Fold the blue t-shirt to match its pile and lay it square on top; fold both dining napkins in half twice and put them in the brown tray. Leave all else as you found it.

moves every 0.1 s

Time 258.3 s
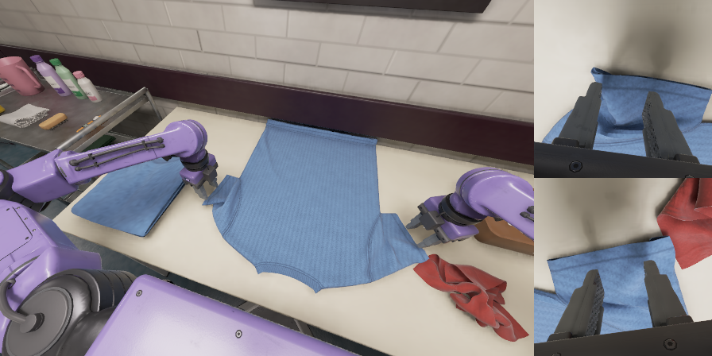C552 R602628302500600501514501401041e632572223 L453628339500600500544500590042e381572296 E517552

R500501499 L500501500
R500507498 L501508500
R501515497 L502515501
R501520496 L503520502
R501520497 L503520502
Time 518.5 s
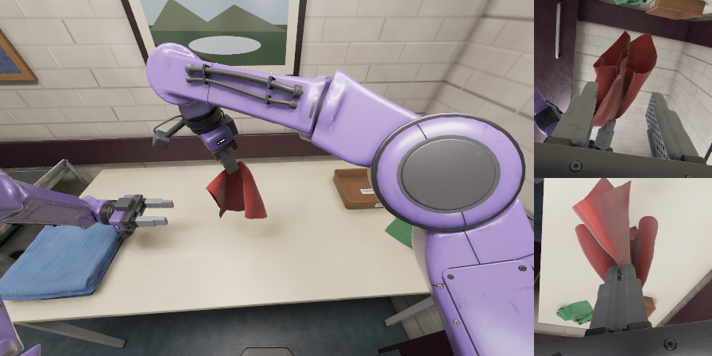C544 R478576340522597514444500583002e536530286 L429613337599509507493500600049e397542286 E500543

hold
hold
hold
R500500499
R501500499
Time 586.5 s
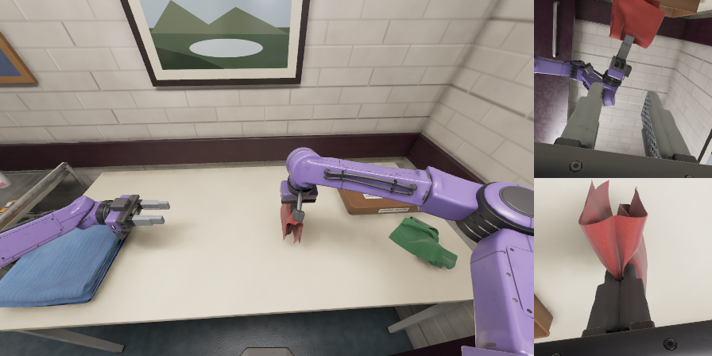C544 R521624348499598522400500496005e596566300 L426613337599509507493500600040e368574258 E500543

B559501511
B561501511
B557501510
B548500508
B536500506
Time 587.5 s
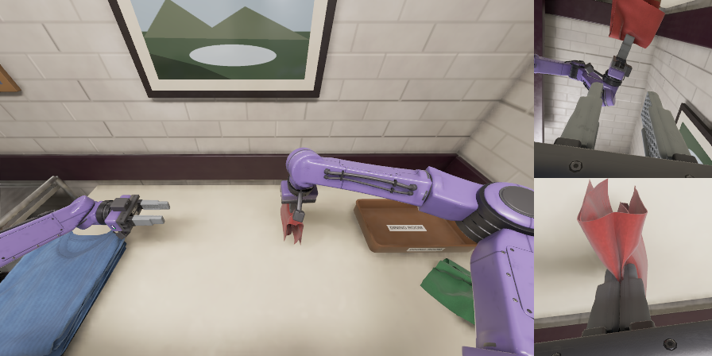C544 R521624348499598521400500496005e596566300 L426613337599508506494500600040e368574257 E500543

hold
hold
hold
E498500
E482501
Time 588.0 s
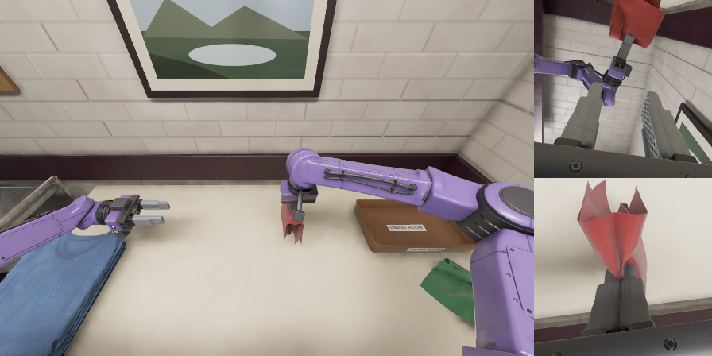C544 R521624348499598521400500496005e596566299 L426613336599508506493500600040e368574256 E500543

E452502
E417505
E388507
E373508
E375507
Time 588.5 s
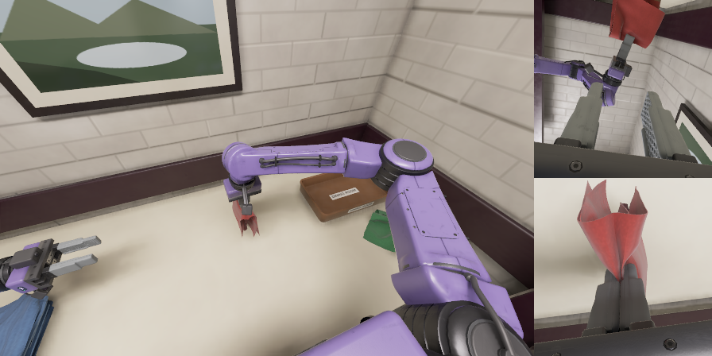C545 R472624347491598519410500456005e561565332 L390613298588508546454500589040e369573202 E476545

E394506
E428504
hold
hold
hold
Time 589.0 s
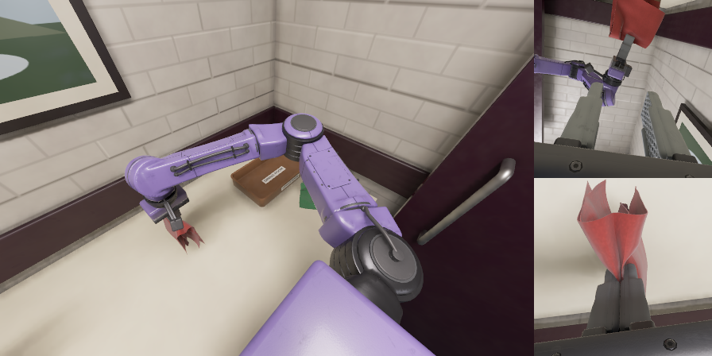C546 R431624329484598514433500426005e519565348 L373612253565509576424500565040e389573155 E454546

hold
hold
hold
R510499514501500499500
R519498528
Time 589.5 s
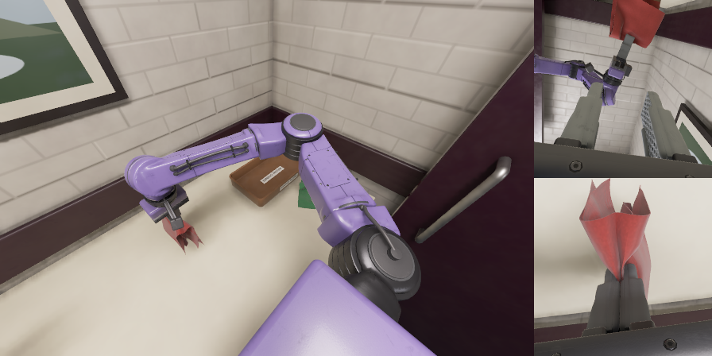C546 R432623331485598515434501425005e519565349 L373612252565508576424500565040e390573155 E454546

R526497538502501498500e529503507
R527497539e530504506
R527497539502501498500e530505505
R526497539502501498500
R526498538502501498500
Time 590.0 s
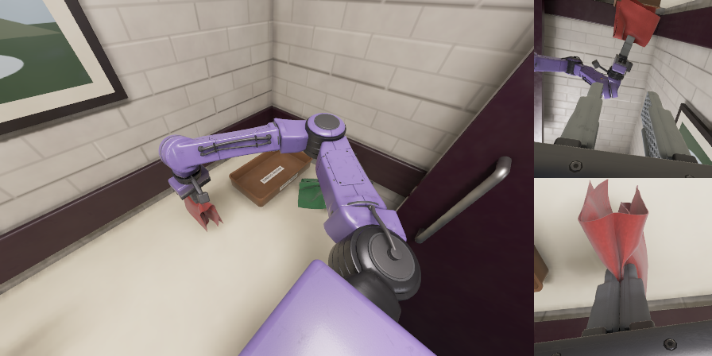C546 R444622349487598517433504426005e533566351 L373612252565508576424500565040e390573155 E454546

R527498539502500498500
R527498539502500498500e525506501
R528498539503501497500
R527500538
R528500538502501498500
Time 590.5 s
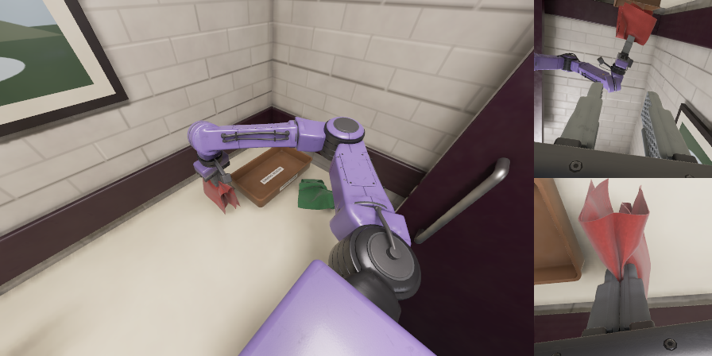C546 R457623367491597520432509427005e545569352 L373613252565509576424500565040e390573155 E454546

R528499537502501498500
R528499537502501498500e520504497
R528499537502500498500e518506497
R528500538502500498500e516505497
R529499537503500497500e515504497
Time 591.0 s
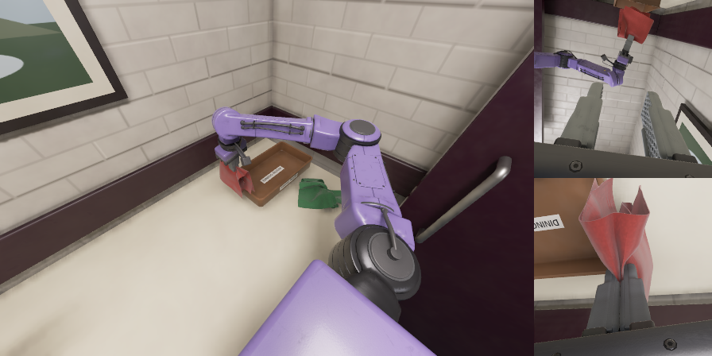C546 R470621384494597523432513427005e554570350 L373612252565509576424500565040e390573155 E454546

R529500537504501497500e514505497
R529500537504501497500
R529501537504500497500
R529501537504500496500
R530501537504500496500
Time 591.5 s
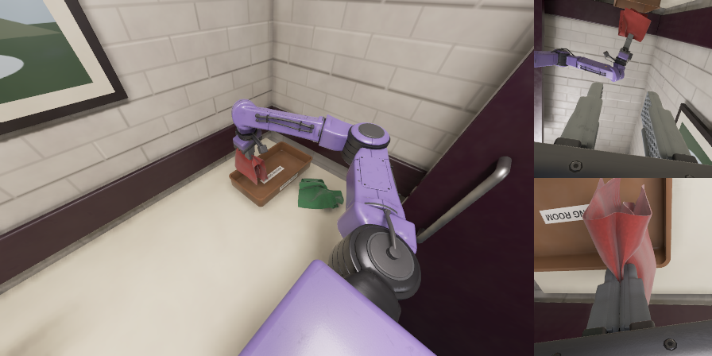C546 R484622401499596529433520429005e559571349 L373612252565509576424500565040e390573155 E454546

R530501537504500497500
R530501537503500497500
R530501537504500497500
R530502536504500497500
R530502536504500497500
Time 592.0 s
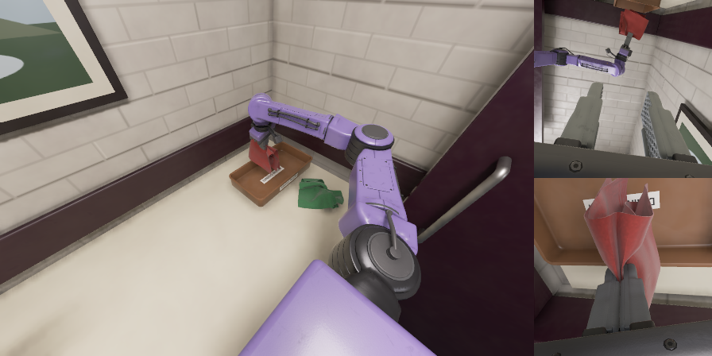C546 R496622417503594533434527430005e562572348 L373612252565509576424500565040e390573155 E454546

R530503536504500496500e499505501
R530503536504500496500e498507501
R531504535504500496500e497505501
R531506534504500497500
R531509533504500497500
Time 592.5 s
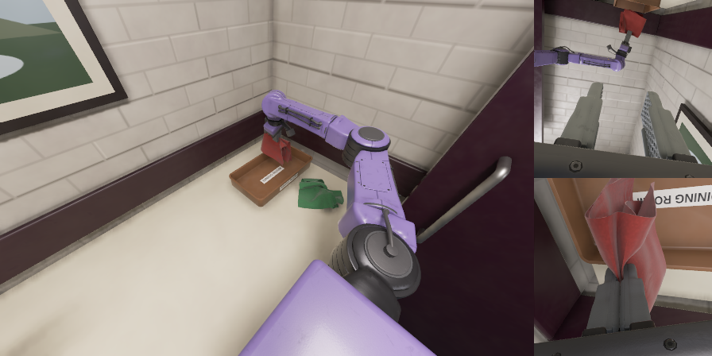C546 R512625435508592539436535431005e561573349 L373612252565509576424500565040e390573155 E454546

R530513532504500497500
R530517532504500497500
R528521531504500497500
R526521529504500497500
R517515519
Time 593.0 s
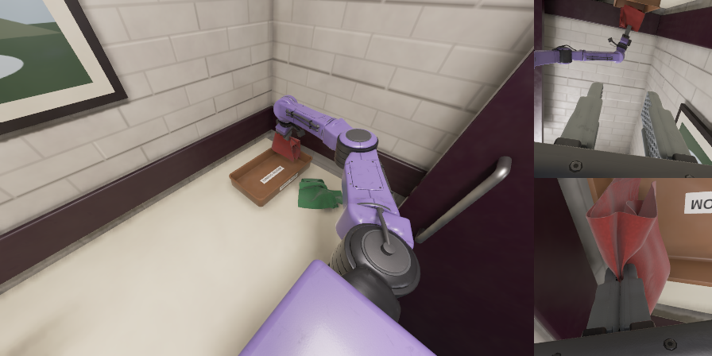C546 R524632448512589543438541433005e556576350 L373612252565509576424500565040e390573155 E454546

R508506508
hold
hold
hold
hold
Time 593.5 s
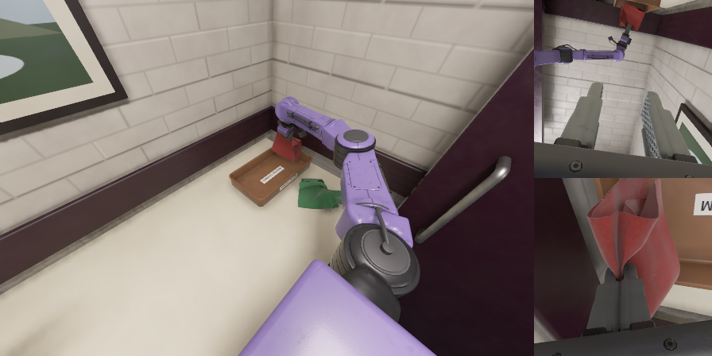C546 R526634450513589544438542434005e555576351 L373612252565508576424500565040e390573155 E454546

hold
R499500500
R499500500
hold
hold
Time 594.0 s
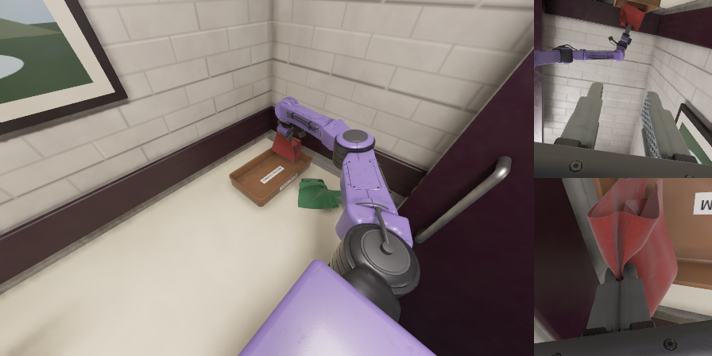C546 R526634450513589544438542434005e554576351 L373612252565509576424500565040e390573155 E454546

hold
R500500500
hold
R504502502
R509505505
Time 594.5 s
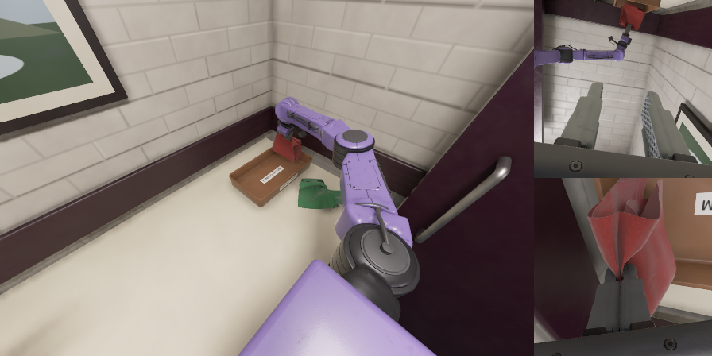C546 R526634451513589544438542434005e554576351 L373612252565509576424500565040e390573155 E454546

R513509508
R514512508
R511515505
R506517502
R501518499
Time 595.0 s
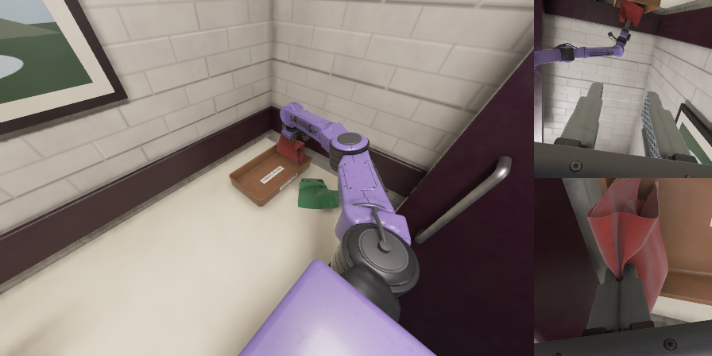C546 R531640453513589544438542434005e552579351 L373612252565509576424500565040e390573155 E454546

R497519497
R494517494501500499500e504508498
R492514491502500498500
R491511489502501498500
R489509488503500498500
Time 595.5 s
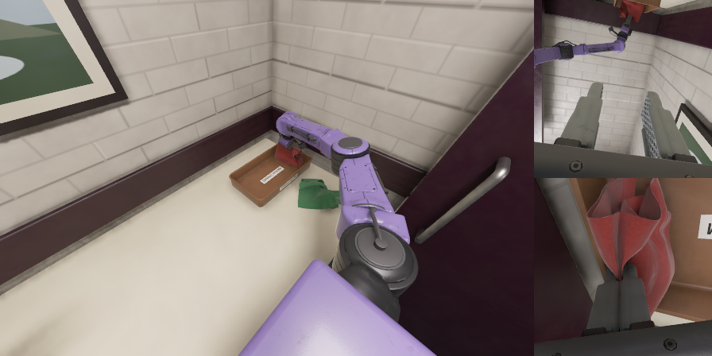C546 R528648450515588546438545435005e554582350 L373613252565509576424500565040e390573155 E454546

R488508487502500498500
R488508487502500497500
R488508488503500497500
R489509488504500497500
R490510488504500497500
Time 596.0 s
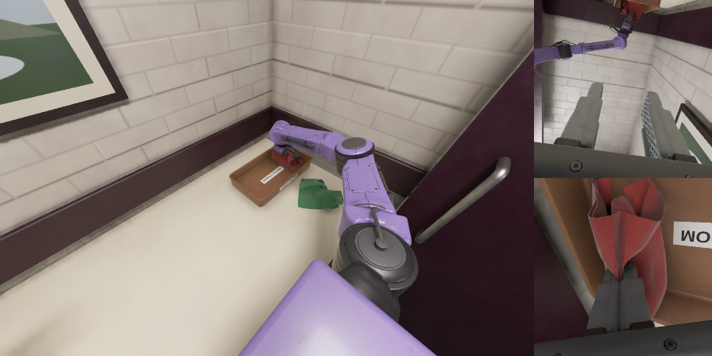C546 R522652444519584550441551437005e557581350 L373613252565509576424500565040e390573155 E454546

R490511489504500496500
R490511489504500496500
R489511489504500496500
R490511489504500496500
R490512489504500496497
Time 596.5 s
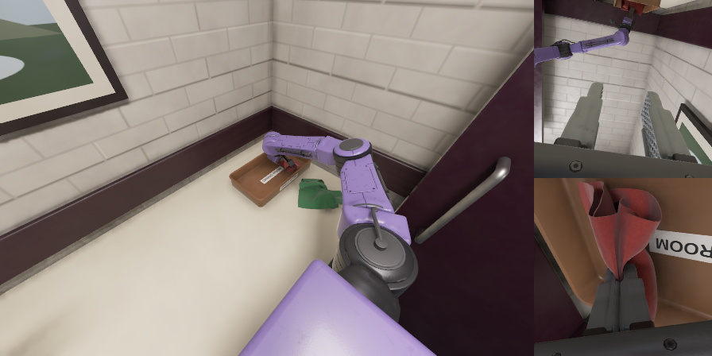C546 R518657439524579556444558441004e556582350 L373613252565509576424500565040e390573155 E454546

R490512490504500495500
R490512489505500495500
R490511490505500495506
R490511489505500496500
R490511490505500496506
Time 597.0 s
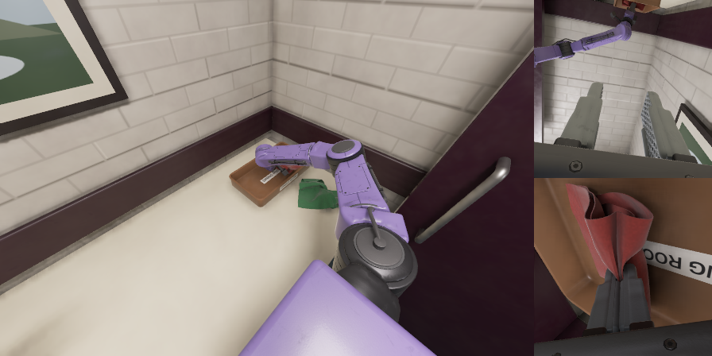C546 R513663434530573562449567446004e553584350 L373613252565509576424500565040e390573155 E454546

R490511489505500495500
R493509492
hold
hold
hold
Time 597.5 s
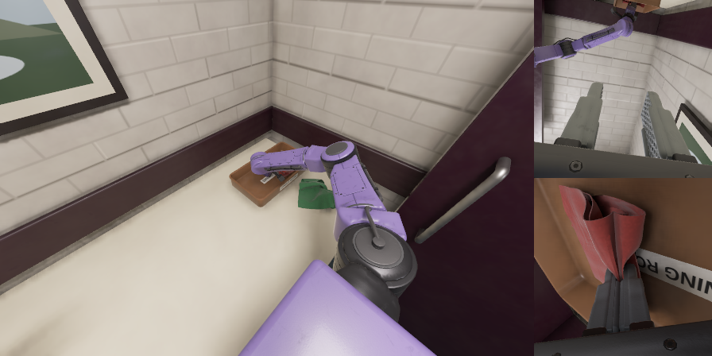C546 R511666432533569564451571448004e550586351 L373613252565509576424500565040e390573155 E454546

hold
hold
R501499500
hold
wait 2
R500500500500500500527
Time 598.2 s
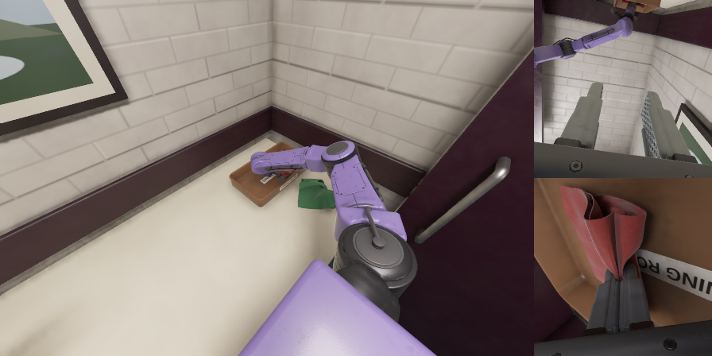C546 R511665432532569564451570448009e550586351 L373613252565509576424500565040e390573155 E454546

hold
hold
hold
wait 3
R497498496e503502499
R494496492
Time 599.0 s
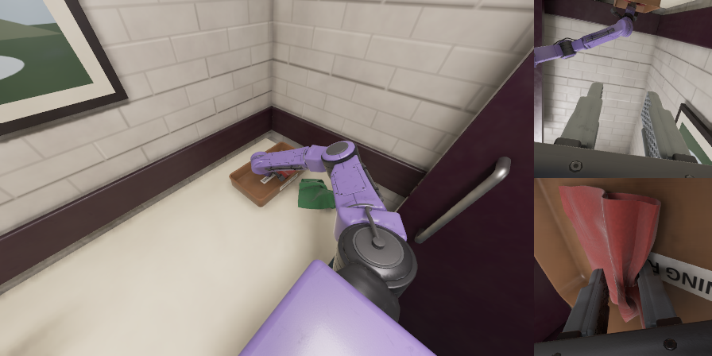C546 R511665431532569564451570448031e550586351 L373613252565509576424500565040e390573155 E454546

R492494489
R492493488
R490491486499500501500
R489488485498500502500
R488485485497500502500
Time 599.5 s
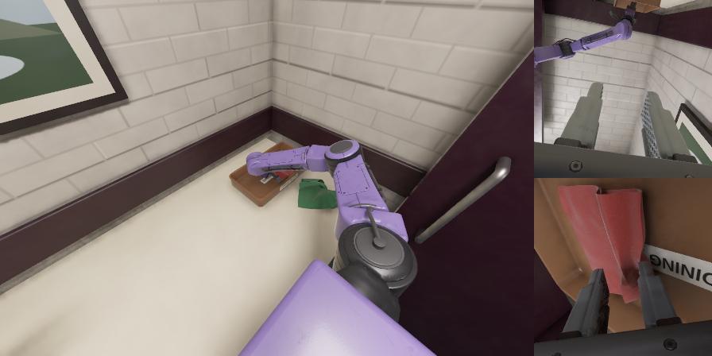C546 R506661425531570564451569448031e552584350 L373613252565508576424500565040e390573155 E454546

R489483484497500503500
R490478482494500506500
R490473480490500509500
R492467479488500511500
R494464478487500512500
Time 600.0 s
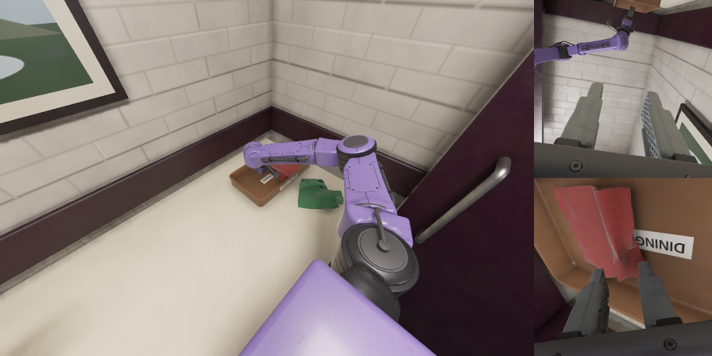C546 R502651417523580555444558440031e559579349 L373613252565508576424500565040e390573155 E454546

R497463479487500513500
R498462480486500513500
R500461482485500513500
R501463484486500512500
R502475489490500509500
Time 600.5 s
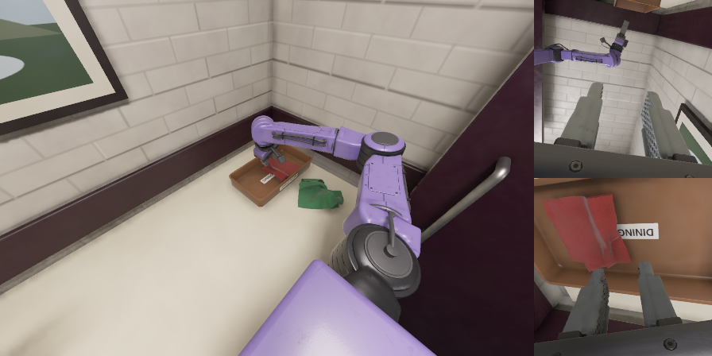C546 R501635409507592539436534431031e570575345 L373613252565508576424500565040e390573155 E454546

R501488495
hold
hold
hold
R511502511499500503524
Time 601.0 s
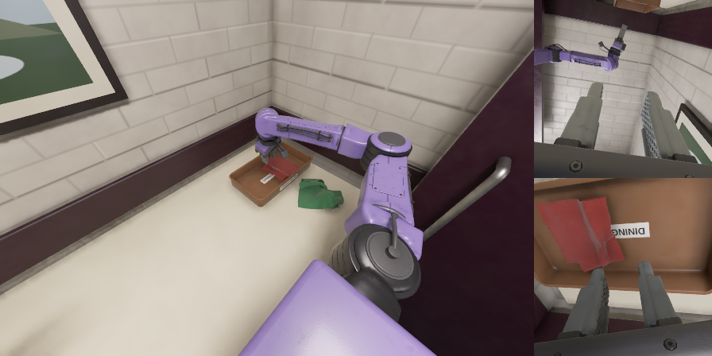C546 R501630407502595533434526429031e571574344 L373613252565509576424500565040e390573155 E454546

R522504523498500506500
R531508531498500508500
R531510532498499509500
R530512531498499509500
R529513531498499509500
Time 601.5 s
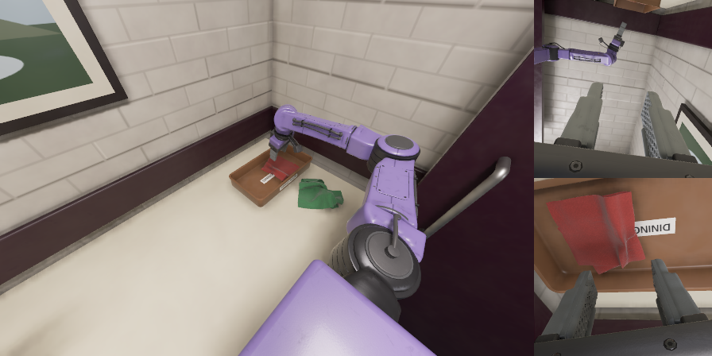C546 R513634419490595529432515428055e575575342 L373612252565509576424500565040e390573155 E454546

R529515530499499508500
R528518530499500507500e498506501
R528520529499500506500e493508504 Le500504499
R527523528499500506500
R524525526500500506500
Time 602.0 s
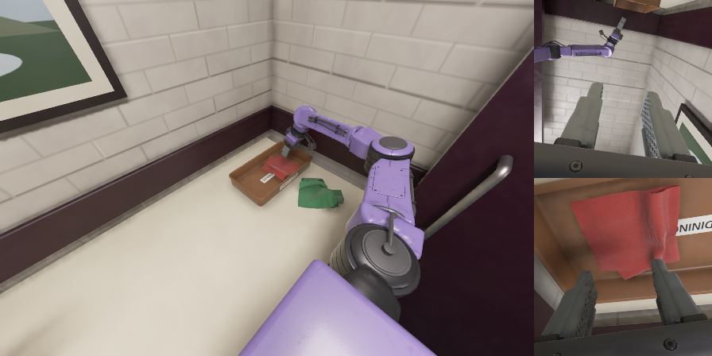C546 R525640431480594527431506427055e573577343 L373611252565509576424500565040e390573155 E454546

R521530523500500506500
R516536517500500504500
R510539511499500503500
R504528505
R501513501500500501500
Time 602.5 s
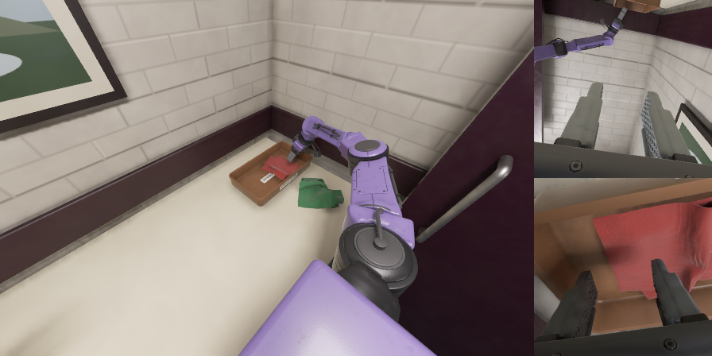C546 R533655440473593525431500427055e564582347 L373611252564509576424500565040e390573154 E454546

hold
hold
hold
hold
hold
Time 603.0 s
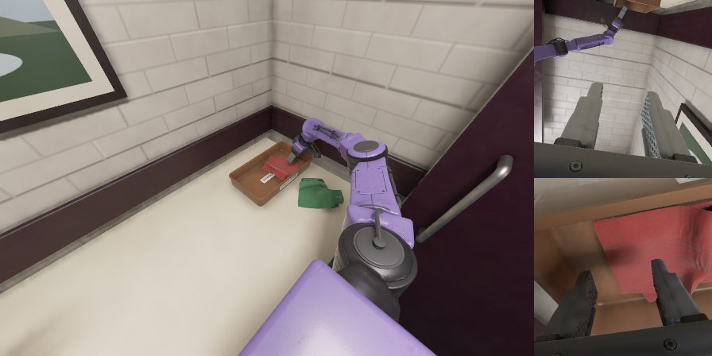C546 R533657440473593525431500427055e565582347 L373611252565509576424500565040e390573155 E454546

hold
R499500500
hold
hold
hold
R504508498
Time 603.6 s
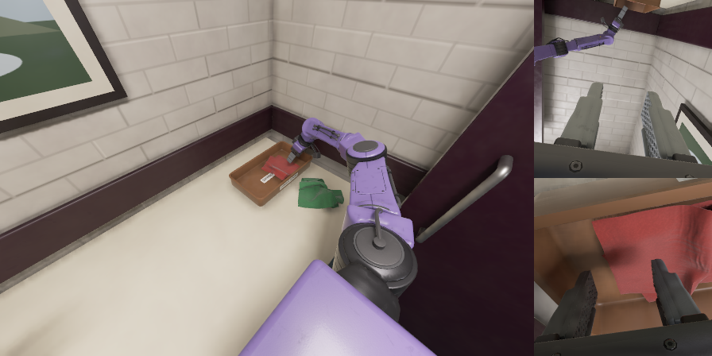C546 R532657440473593525431500427055e564582347 L373611252565509576424500565040e390573154 E454546

R507515496
R510520495
R508519496
R506516497
R502511499
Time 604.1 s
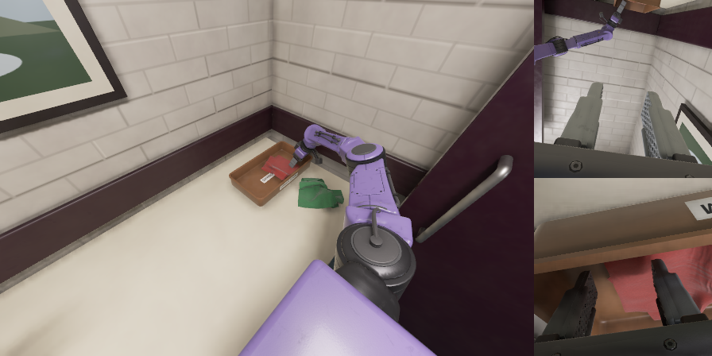C546 R536665438473593525431500427055e565584347 L373611252565509576424500565040e390573154 E454546

R500508500
R499508500
R500508500
R501507500
R500504500
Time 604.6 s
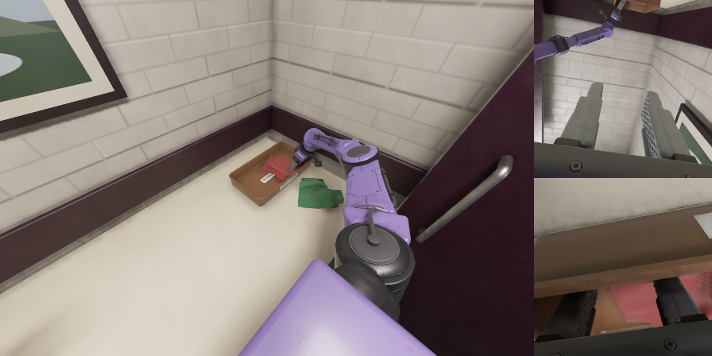C546 R536668438473593526431500427056e563586347 L373611252565509576424500565040e390573155 E454546

R500503499
R500503500
hold
hold
R500500498
R498498496
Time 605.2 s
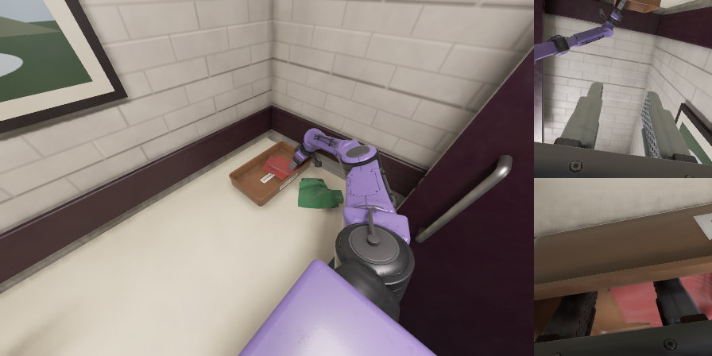C546 R536668438473593525431500427055e563586347 L373611252565508576424500565040e390573155 E454546

R495497493
R492498491
R494501492
R497504495
R499504499
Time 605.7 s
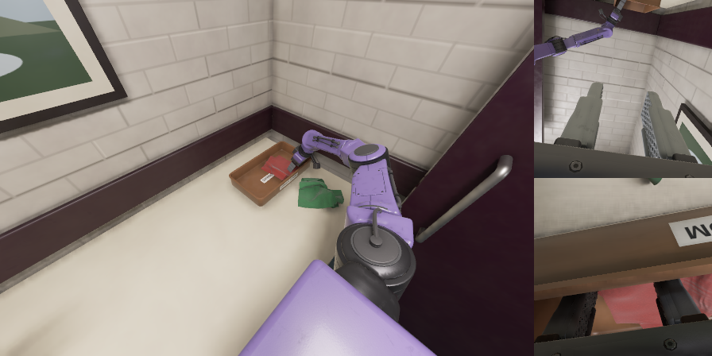C546 R533668435473593526431500427055e567584346 L373611252565508576424500565040e390573155 E454546

hold
hold
R500502500500500500497
hold
R500502501500500500497
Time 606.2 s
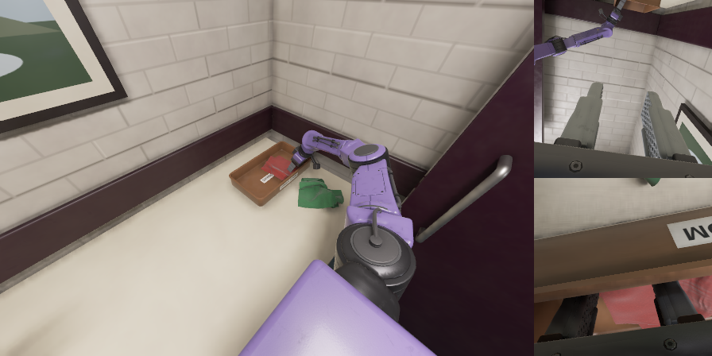C546 R533668435472593526431500427052e567584346 L373611252565508576424500565040e390573155 E454546

hold
R501502501500500499497
hold
R500502500500500499497
hold
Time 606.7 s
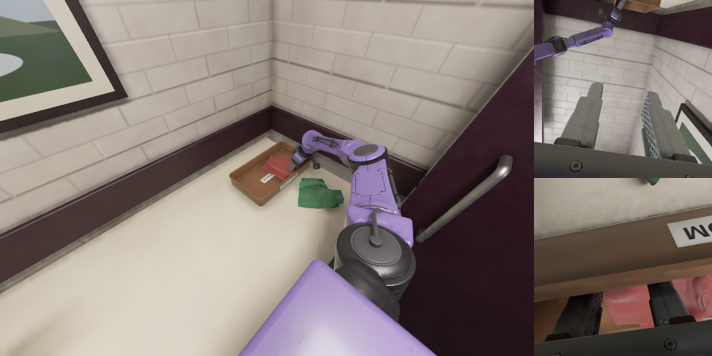C546 R533668435473593525431500427044e567584346 L373611252565508576424500565040e390573155 E454546

R501502501500500500497
hold
R501502501501500500497
hold
R500502500500500500497
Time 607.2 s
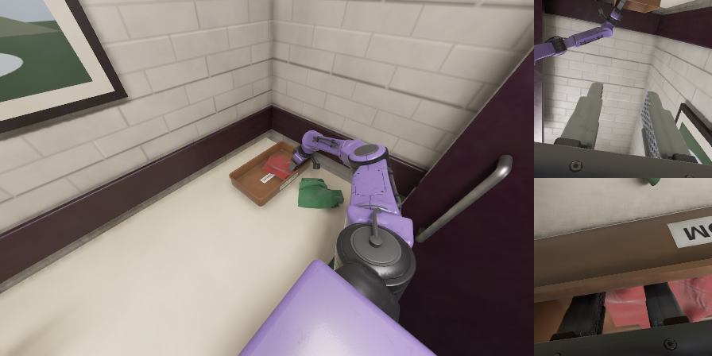C546 R533668435473593526431500428038e567584346 L373611252565508576424500565040e390573155 E454546

hold
R500503501500500499497
hold
R501502501500499499497
hold
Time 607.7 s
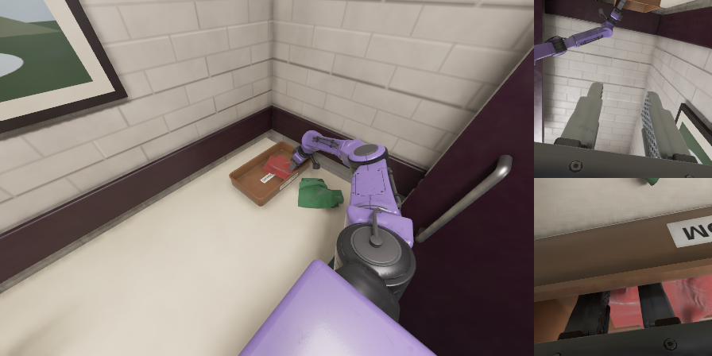C546 R533668435473593526431500427030e567584347 L373611253565508576424500565040e390573155 E454546

R501503501500500500497
hold
R501502500500500500497
hold
R500503501500500500497
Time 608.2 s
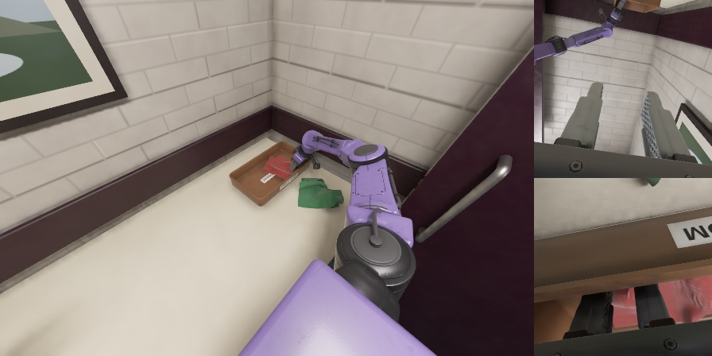C546 R533668435473593525431500427025e567584346 L373611252565508576424500565040e390573155 E454546

hold
R501502501500500499497
hold
R500503501500500499497
R500502500500500500500
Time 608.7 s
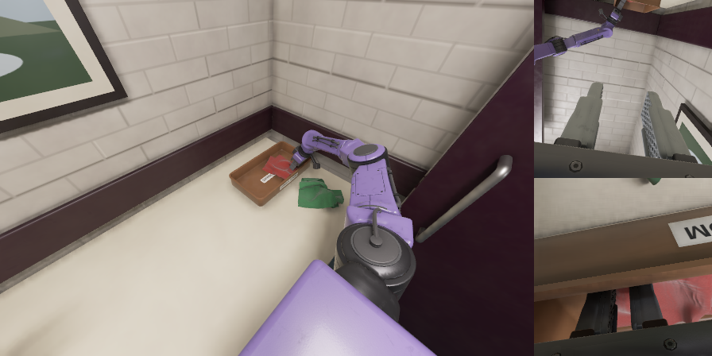C546 R533668435473593525431500427017e566584346 L373611252565508576424500565040e390573155 E454546

R500502500500500500497
hold
R500503500500500500497
L500500500
R500503500500500500497
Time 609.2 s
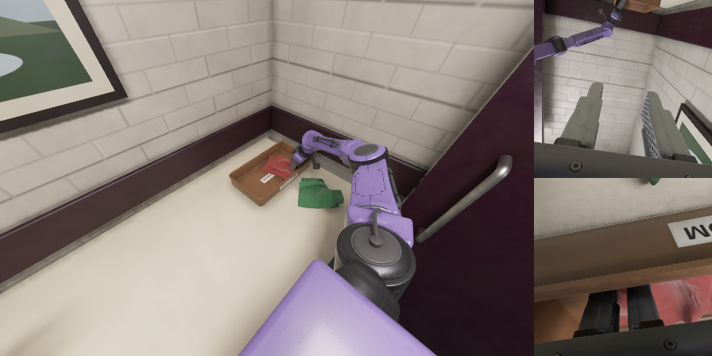C546 R533668435473593526431500428014e567584346 L373611252565508576424500565040e390573155 E454546

hold
R499503500500499500497
hold
R500503500500500500497
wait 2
R500503500499499499496
hold
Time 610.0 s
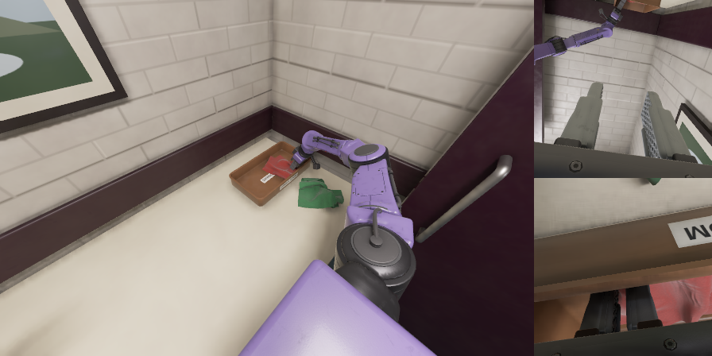C546 R533668435473593526431500427012e567584346 L373611252565508576424500565040e390573155 E454546

R500503500499500500504
R500503500500500500500 L500500501
hold
hold
hold
R500497500
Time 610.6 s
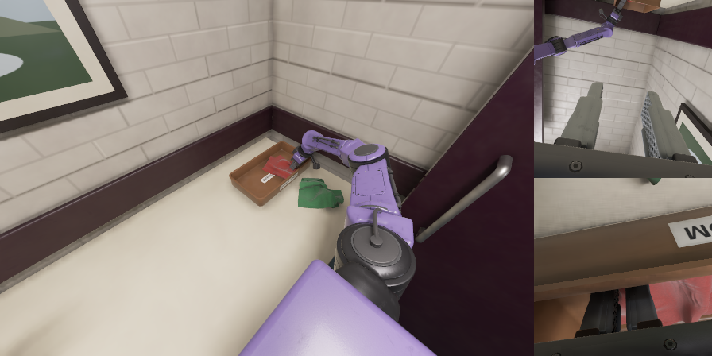C546 R533668435473593526431500427012e567584346 L373611252565508576424500565040e390573155 E454546

R499491500
R498485500
R497483499
R498482498
R497483499
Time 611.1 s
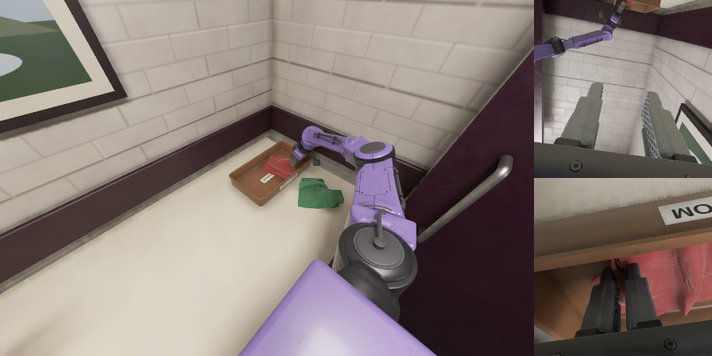C546 R533663435473593526431500427012e569582345 L373611252565509576424500565040e390573154 E454546

R498483500
R498485500
R499489500
R499495499
hold
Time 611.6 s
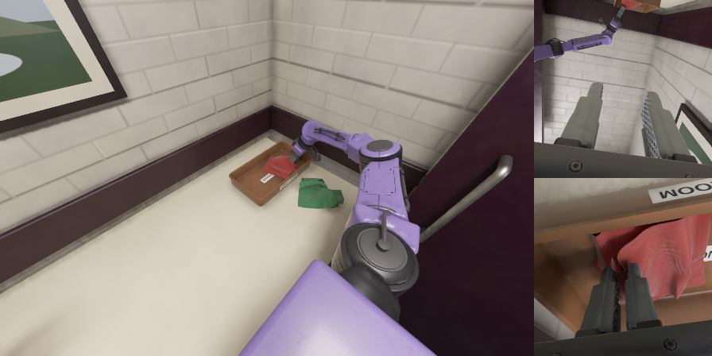C546 R532657435473593526431500427012e571580345 L373611252565509576424500565040e390573155 E454546

hold
hold
R498481499500500500490
R496462499 L500500500
R494448497500500500495 L500500500
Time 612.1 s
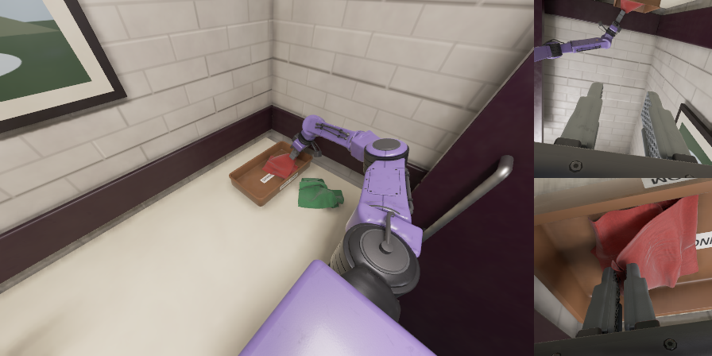C546 R531648434473593526431500427010e573578343 L373611252565509576424500565040e390573154 E454546

R494447496500500500495
R494447495500500500495
R493447495
R493448494499497499500
R492448493498494499500
